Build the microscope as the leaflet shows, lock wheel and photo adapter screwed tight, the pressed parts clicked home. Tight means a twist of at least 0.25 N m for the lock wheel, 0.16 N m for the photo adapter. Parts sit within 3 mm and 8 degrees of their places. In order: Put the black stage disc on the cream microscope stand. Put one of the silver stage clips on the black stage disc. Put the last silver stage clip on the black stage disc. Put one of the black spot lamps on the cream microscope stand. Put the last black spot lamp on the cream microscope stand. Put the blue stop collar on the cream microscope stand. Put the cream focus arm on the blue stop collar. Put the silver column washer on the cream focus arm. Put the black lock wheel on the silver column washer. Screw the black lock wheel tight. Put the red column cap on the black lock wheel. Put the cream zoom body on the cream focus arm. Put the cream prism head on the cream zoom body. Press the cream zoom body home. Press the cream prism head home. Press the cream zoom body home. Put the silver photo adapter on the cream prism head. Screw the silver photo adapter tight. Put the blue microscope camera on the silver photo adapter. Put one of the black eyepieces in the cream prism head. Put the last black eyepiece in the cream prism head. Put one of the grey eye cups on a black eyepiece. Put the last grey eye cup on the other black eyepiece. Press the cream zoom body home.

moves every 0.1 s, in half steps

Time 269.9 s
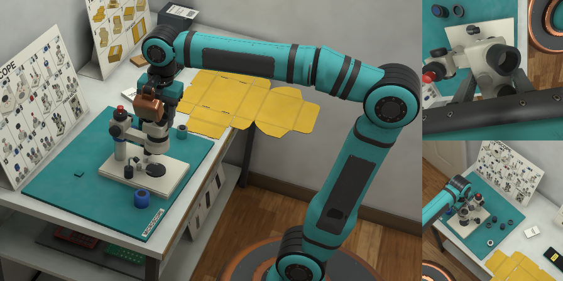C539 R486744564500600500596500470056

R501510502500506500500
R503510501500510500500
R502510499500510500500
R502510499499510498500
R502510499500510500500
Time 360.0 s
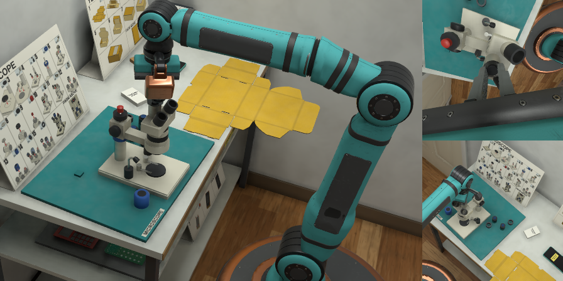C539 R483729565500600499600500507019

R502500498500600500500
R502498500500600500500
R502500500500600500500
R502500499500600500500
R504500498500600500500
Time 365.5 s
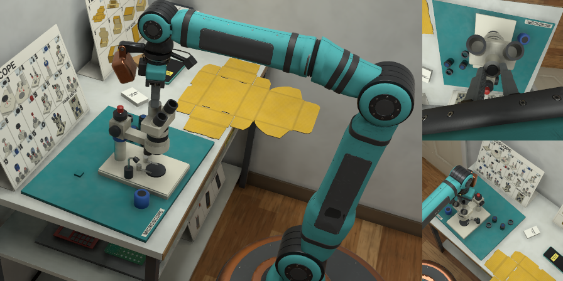C539 R483729565500600500509500400026

R502496500500358500500
R502498500500358500500
R503498499500356500500
R503498499500356500500
R503498500499356499500
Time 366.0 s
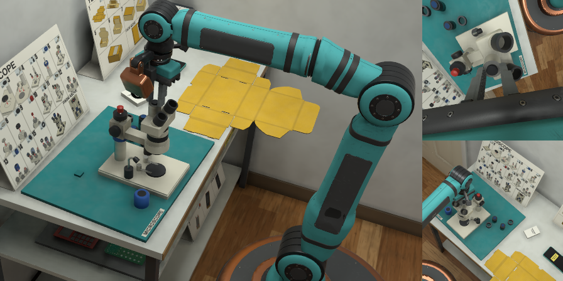C539 R483729565499600500589501455026

R502498499499358498500
R502498499500358500500
R502498500500358500500
R502498500500358500500
R500498500500364500500
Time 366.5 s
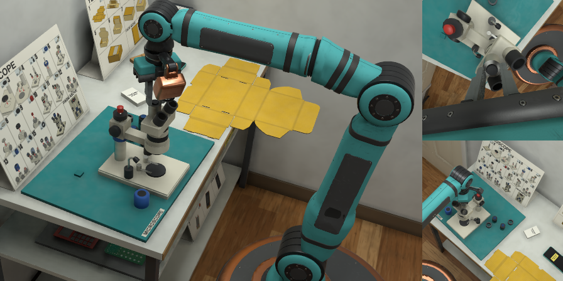C539 R483729565500600500586500551026

R501498498500402500500
hold
R503498500500480500500
hold
hold
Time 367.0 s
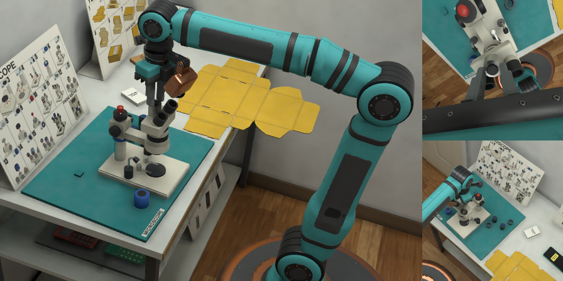C539 R483729565500600499565501576026

R502498499500500500474
hold
hold
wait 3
R502498499500516500500
R502498499500536500500
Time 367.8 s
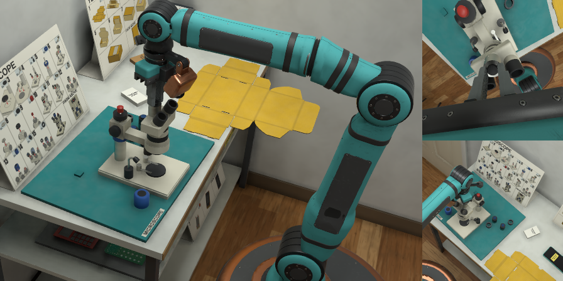C539 R483729565500600499568500574019

R503498500500570500500
R503498500500600500500
R503498500500622500500
R503498499500630500500
R503498499500634500500
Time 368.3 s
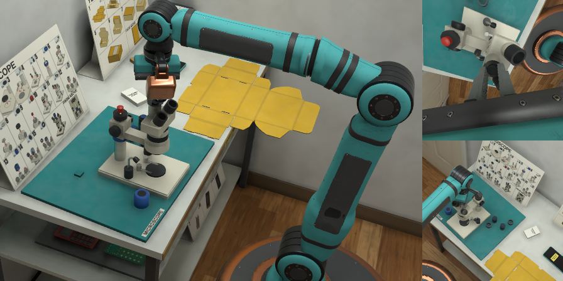C539 R483729565500600499600500509019

R502498500500634500500
R502498500500636500500
R504498499500636500500
R504498498500636500500
R504498499500634500500
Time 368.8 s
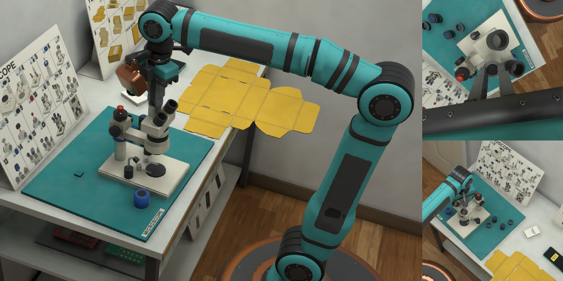C539 R483729565499600500565500424019

R503498500500634500500
R503498500500634500500
R503498499500636500500
R502500499500636500500
R502500498500636500500
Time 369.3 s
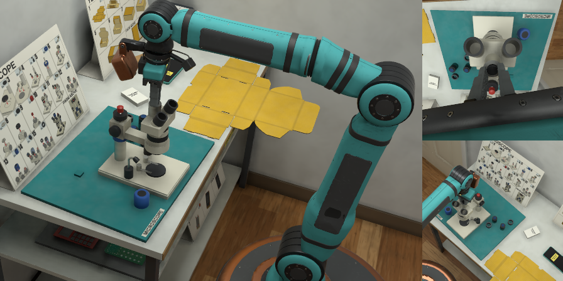C539 R483729565499600500476500403019

R502500500500634500500
R502500499500634500500
R503500498500636500500
R503500497500636500500
R503500500500636500500
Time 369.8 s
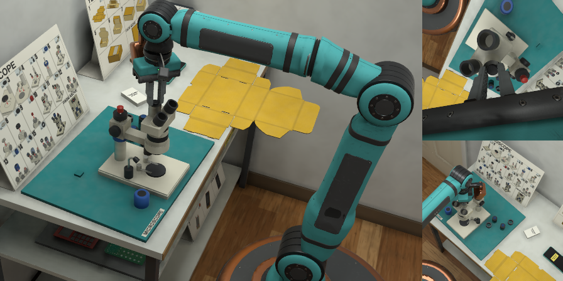C539 R483729565500600501407500464019

R503500499500634500500
R502500499498634499500
R502500498500634500500
R502500500500636500500
R502500499500636500500
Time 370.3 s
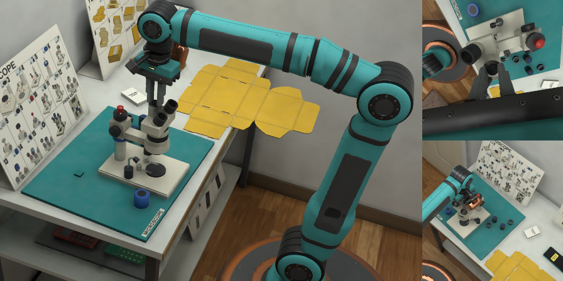C539 R483729565500600500416500555019

R502500499500632500500
R502500499500608500500
R503500500500580500500
R503500499500546500500
hold
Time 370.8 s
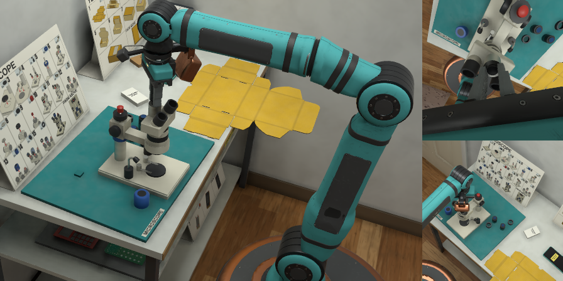C539 R483729565500600500465500594019

R503500499500508500500
hold
hold
hold
hold
R502500501500498500514
